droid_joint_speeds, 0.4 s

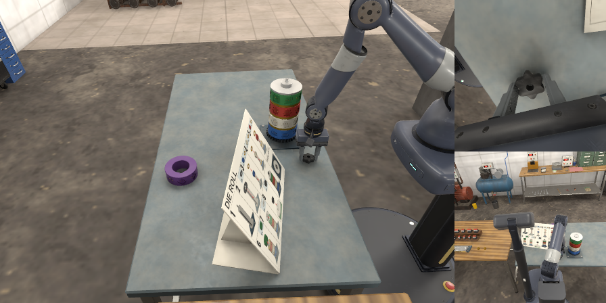R joints 20 61 99 1 20 -105, 425 -130 21, -1 1 -100, 100 -8 -1, 45. Torso joints 575. Base. Camera 742 736 815, 0 -76 -65, -100 3 -4

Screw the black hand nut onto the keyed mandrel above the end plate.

[-0.01, -0.03, 0.02, -0.03, 0.00, 0.04, 0.68, 0.000, 0.000, 0.000, 0.000]
